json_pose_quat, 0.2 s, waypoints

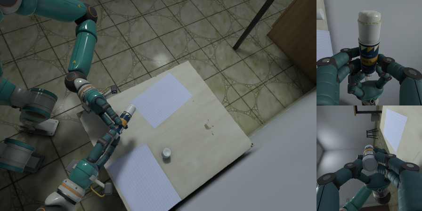R 516 -13 136, 31 95 -11, -1 -11 -99, 20, tips 0 -19 145, 12 17 147, -12 19 147. L 523 28 131, 81 -53 25, -22 12 97, 22, tips 0 20 144, 12 -20 146, -12 -20 146. Camera 596 -146 697, 4 42 -91, 97 21 14
{"right": {"position": [0.516, -0.013, 0.136], "rotation": [0.658, -0.737, 0.109, -0.111], "gripper": 0.020, "thumb": [0.000, -0.019, 0.145], "index": [0.012, 0.017, 0.147], "middle": [-0.012, 0.019, 0.147]}, "left": {"position": [0.523, 0.028, 0.131], "rotation": [0.693, 0.542, 0.283, 0.382], "gripper": 0.022, "thumb": [0.000, 0.020, 0.144], "index": [0.012, -0.020, 0.146], "middle": [-0.012, -0.020, 0.146]}}

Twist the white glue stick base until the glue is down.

{"right": {"position": [0.514, -0.013, 0.136], "rotation": [0.612, -0.743, -0.074, -0.262], "gripper": 0.005, "thumb": [0.000, -0.003, 0.138], "index": [0.012, 0.004, 0.142], "middle": [-0.012, 0.005, 0.142]}, "left": {"rotation": [0.692, 0.542, 0.283, 0.383], "gripper": 0.008, "thumb": [0.000, -0.008, 0.131], "index": [0.012, 0.003, 0.137], "middle": [-0.012, 0.004, 0.136]}}
